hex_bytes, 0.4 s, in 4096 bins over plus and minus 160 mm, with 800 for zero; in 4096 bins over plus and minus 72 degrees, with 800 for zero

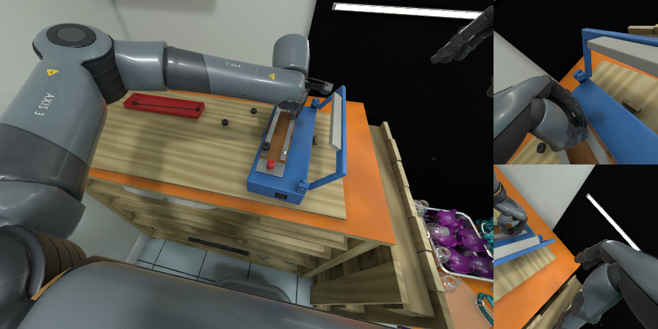R 389 161 330, 0 100 0, -7 0 100, 96, tips 17 -13 122, 29 106 123, 6 107 125, -18 107 121. L 152 370 486, -1 100 -1, -47 -1 -88, 15, tips 18 -31 123, 25 -64 125, 6 -62 125, -13 -41 58. Base. Camera 482, 0 80 60, 100 0 0

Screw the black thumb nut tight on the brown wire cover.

8008008008008008000008008008008008008008008008008008008008018017F5810802C31FFB8008008008008008008008008007FE7F47ED800800800
